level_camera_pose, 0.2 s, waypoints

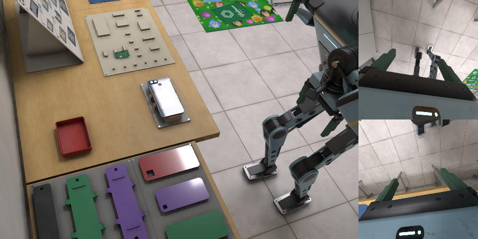R 382 619 966, 0 100 0, 36 0 -93, 110. L 442 714 598, 0 100 0, -36 0 93, 110. Base. Camera 867, 7 79 61, 100 -9 0
R595655492500600500536500407110 L611679399500600500464500593110 B500500500

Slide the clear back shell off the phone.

R595655491500600500536500407110 L610679399500600500464500593110 B526498500
